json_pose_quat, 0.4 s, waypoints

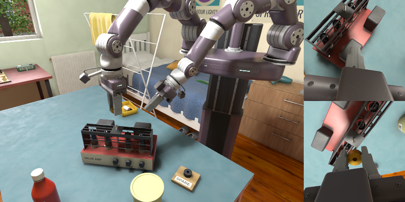R 558 -320 249, 1 0 -100, 46 89 0, 30. L 430 -252 208, 49 -51 -70, -71 -70 1, 0. Base. Camera 1017 51 573, -80 -39 -45, -45 90 1
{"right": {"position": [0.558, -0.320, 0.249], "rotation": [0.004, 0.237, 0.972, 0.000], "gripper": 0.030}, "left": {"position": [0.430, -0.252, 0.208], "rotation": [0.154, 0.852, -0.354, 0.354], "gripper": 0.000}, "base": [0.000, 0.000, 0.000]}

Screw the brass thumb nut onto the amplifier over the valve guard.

{"right": {"position": [0.557, -0.320, 0.230], "rotation": [0.006, 0.235, 0.972, -0.001], "gripper": 0.014}, "left": {"position": [0.430, -0.252, 0.209]}}
